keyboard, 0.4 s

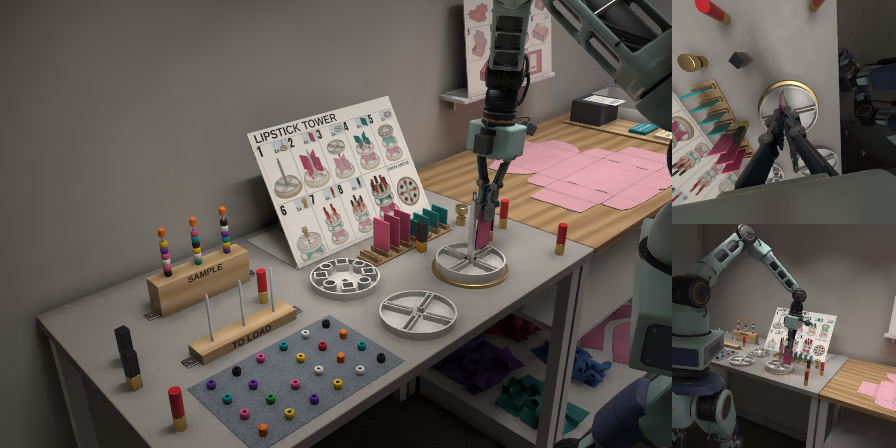R 290 551 1196, -7 100 -7, 68 0 -74, 3. Base. Camera 1408, -1 43 90, 100 3 0

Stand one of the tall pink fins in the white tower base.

> d1 f6 s2 e1 x3
